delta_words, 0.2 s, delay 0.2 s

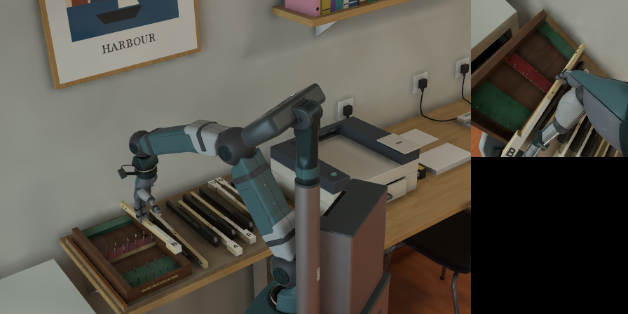R -305 1095 1712, 32 80 -51, -42 60 68, 96, tips 16 -36 106, 23 130 107, 2 131 108. Base. Camera 1233, -2 47 88, 100 5 0

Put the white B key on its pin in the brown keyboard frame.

R right 0 tipaway 0t500500500i484498500m516498500 B500500500
